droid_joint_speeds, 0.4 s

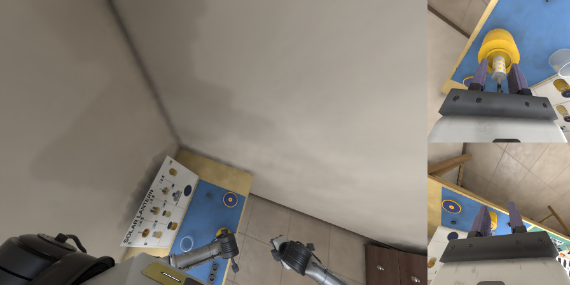R joints 17 62 -84 122 26 -63 -56, 188 -285 209, -1 1 -100, -76 -65 0, 36. L joints -17 -4 -52 85 -15 -78 84, 128 -72 112, -1 0 -100, -50 86 0, 40. Torso joints 689. Base. Camera 216 21 1013, 39 15 -91, 35 -94 0

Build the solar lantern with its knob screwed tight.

[0.00, 0.00, 0.00, 0.00, 0.00, 0.00, 0.00, 0.62, -0.29, 0.13, 0.09, 0.67, -0.12, -0.33, 0.13, 0.15, 0.000, 0.000, 0.000, 0.000]
